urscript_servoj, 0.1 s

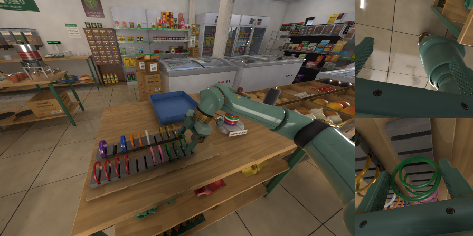R joints 89 52 -65 110 -115 95 114, 532 -172 76, 11 43 -90, -99 -2 -13, 70. L joints 168 68 -129 109 164 -130 84, 433 378 230, -1 0 -100, 0 -100 0, 110. Torso joints 189. Base. Head -20 34. Camera 220 -30 420, 78 -28 -56, -34 -94 0
servoj([1.5534, 0.9118, -1.1388, 1.9154, -2.0122, 1.6632, 1.9821]) # right
rq_move(92) # right
servoj([2.9403, 1.1895, -2.2460, 1.9057, 2.8585, -2.2736, 1.4631]) # left
rq_move(0) # left
set_torso([0.189])
set_base([0.000, 0.000, 0.0000])
set_head([-0.3434, 0.5909])

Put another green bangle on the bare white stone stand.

servoj([1.6622, 0.9363, -1.1305, 1.9278, -1.9897, 1.7787, 1.9334]) # right
rq_move(114) # right
set_base([0.000, 0.000, 0.0001])
